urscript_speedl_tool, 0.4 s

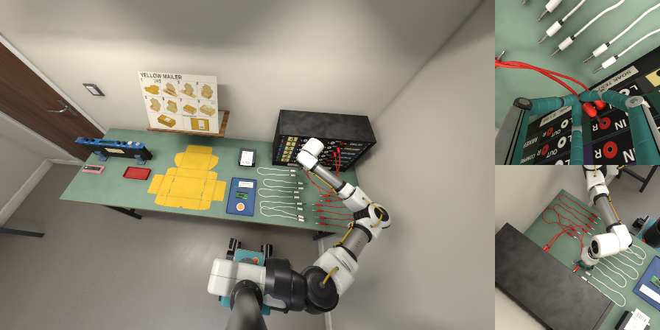R 372 910 518, 23 95 19, -28 -12 95, 0, tips 0 -4 199, 10 4 199, -4 1 201. Base. Camera 1861, 0 86 51, 100 0 0

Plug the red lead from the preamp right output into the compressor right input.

speedl(in_tool([0.008, -0.016, -0.005, -0.07, -0.02, -0.08]), a=5)
rq_move(196)
set_thumb([0.000, 0.000, 0.000])
set_index([0.000, 0.000, 0.000])
set_middle([0.000, 0.000, 0.000])
set_base([0.000, 0.000, 0.000])
